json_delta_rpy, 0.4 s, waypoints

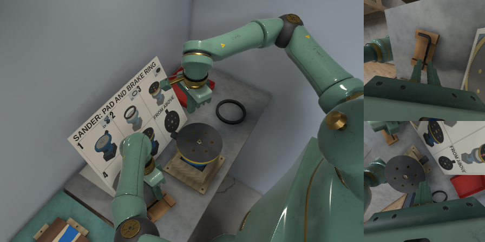R 437 -189 1133, -1 0 -100, 90 -43 -1, 0. L 419 28 922, -41 10 -91, 88 -23 -42, 15. Base. Camera 209 309 1810, 27 -53 -81, -85 -52 6

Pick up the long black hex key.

{"right": {"position": {"x": 0.0, "y": 0.1, "z": 0.0}, "grip": 0.01}, "left": {"position": {"x": -9.4, "y": 2.2, "z": -19.1}}, "base": {"forward": 0.0, "left": -0.1, "turn_left": 0.0}}
